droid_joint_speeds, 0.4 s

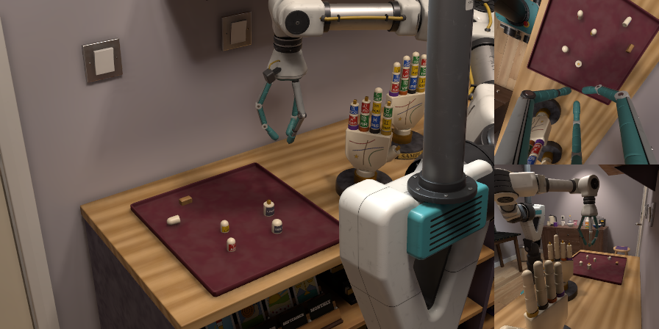R joints 120 46 -100 108 107 -91 66, 587 -203 186, 1 0 -100, 100 -10 0, 27, tips 0 -20 199, 17 10 200, -17 10 199. Torso joints 262. Base. Camera -454 647 873, 71 -51 -49, -58 -81 -1

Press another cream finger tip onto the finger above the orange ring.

[-0.18, -0.54, -0.03, -0.35, -0.07, 0.17, 0.21, 0.85, 0.000, 0.000, 0.000, 0.000, 0.000, 0.000, 0.000, 0.000, 0.000, 0.004, 0.000, 0.000, 0.000]
